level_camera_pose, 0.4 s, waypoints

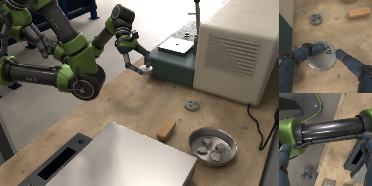R -374 359 754, -3 100 0, 98 3 -19, 126, tips 0 -75 146, 12 74 147, -12 74 147. L 10 509 894, 59 67 -45, -69 13 -72, 34, tips 0 26 144, 12 -10 142, -12 -39 147. Camera 1541, -1 58 82, 100 2 0
R406590439497600500598503481126t500500500i500500500m500500500 L502627474559567455431513428034t500500500i500500500m500500500

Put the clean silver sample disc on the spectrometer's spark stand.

L519617497564567462440513421020t500484496i500498501m500531493
